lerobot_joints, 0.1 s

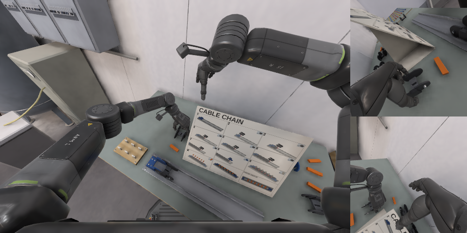R joints 106 37 -86 110 -109 88 -107, 478 -106 345, 0 0 -100, 100 0 0, 96, tips 15 -12 123, 21 106 124, 4 106 125, -13 107 122, -28 104 102. L joints 74 5 -97 48 122 -66 -88, 482 -40 30, 0 0 -100, 48 88 0, 47, tips 15 -4 124, 15 -90 126, 6 -44 74, -10 -40 66, -21 -39 59. Torso joints 393. Base. Head 0 48. Camera 72 -1 624, 67 0 -74, 0 -100 0
{"right_j1.pos": 105.9, "right_j2.pos": 36.7, "right_j3.pos": -85.8, "right_j4.pos": 109.7, "right_j5.pos": -108.7, "right_j6.pos": 87.7, "right_j7.pos": -107.3, "right_grip.pos": 100, "right_thumb_x.pos": 14.9, "right_thumb_y.pos": -12.0, "right_thumb_z.pos": 123.1, "right_index_x.pos": 21.1, "right_index_y.pos": 105.6, "right_index_z.pos": 124.2, "right_middle_x.pos": 3.9, "right_middle_y.pos": 106.3, "right_middle_z.pos": 125.3, "right_ring_x.pos": -12.5, "right_ring_y.pos": 106.7, "right_ring_z.pos": 121.6, "right_little_x.pos": -28.2, "right_little_y.pos": 104.3, "right_little_z.pos": 102.2, "left_j1.pos": 73.5, "left_j2.pos": 5.4, "left_j3.pos": -97.2, "left_j4.pos": 48.1, "left_j5.pos": 122.3, "left_j6.pos": -66.4, "left_j7.pos": -87.9, "left_grip.pos": 49, "left_thumb_x.pos": 15.2, "left_thumb_y.pos": -4.4, "left_thumb_z.pos": 124.5, "left_index_x.pos": 15.0, "left_index_y.pos": -89.6, "left_index_z.pos": 125.7, "left_middle_x.pos": 6.3, "left_middle_y.pos": -43.7, "left_middle_z.pos": 74.3, "left_ring_x.pos": -9.7, "left_ring_y.pos": -40.3, "left_ring_z.pos": 65.9, "left_little_x.pos": -21.2, "left_little_y.pos": -39.0, "left_little_z.pos": 59.2, "t1.pos": 393.5, "forward.pos": 0.0, "left.pos": 0.0, "turn_left.pos": 0.0, "pan.pos": 0.0, "tilt.pos": 48.0}

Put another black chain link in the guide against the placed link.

{"right_j1.pos": 105.9, "right_j2.pos": 36.7, "right_j3.pos": -85.8, "right_j4.pos": 109.7, "right_j5.pos": -108.7, "right_j6.pos": 87.7, "right_j7.pos": -107.3, "right_grip.pos": 100, "right_thumb_x.pos": 14.9, "right_thumb_y.pos": -12.0, "right_thumb_z.pos": 123.1, "right_index_x.pos": 21.1, "right_index_y.pos": 105.6, "right_index_z.pos": 124.2, "right_middle_x.pos": 3.9, "right_middle_y.pos": 106.3, "right_middle_z.pos": 125.3, "right_ring_x.pos": -12.6, "right_ring_y.pos": 106.7, "right_ring_z.pos": 121.6, "right_little_x.pos": -28.2, "right_little_y.pos": 104.3, "right_little_z.pos": 102.2, "left_j1.pos": 73.6, "left_j2.pos": 5.3, "left_j3.pos": -97.2, "left_j4.pos": 48.1, "left_j5.pos": 122.2, "left_j6.pos": -66.4, "left_j7.pos": -87.8, "left_grip.pos": 44, "left_thumb_x.pos": 15.2, "left_thumb_y.pos": -8.4, "left_thumb_z.pos": 124.5, "left_index_x.pos": 15.0, "left_index_y.pos": -85.6, "left_index_z.pos": 125.7, "left_middle_x.pos": 6.3, "left_middle_y.pos": -43.8, "left_middle_z.pos": 73.7, "left_ring_x.pos": -9.8, "left_ring_y.pos": -40.4, "left_ring_z.pos": 66.1, "left_little_x.pos": -21.0, "left_little_y.pos": -39.5, "left_little_z.pos": 58.4, "t1.pos": 393.5, "forward.pos": -0.1, "left.pos": -0.1, "turn_left.pos": 0.0, "pan.pos": 0.0, "tilt.pos": 47.9}
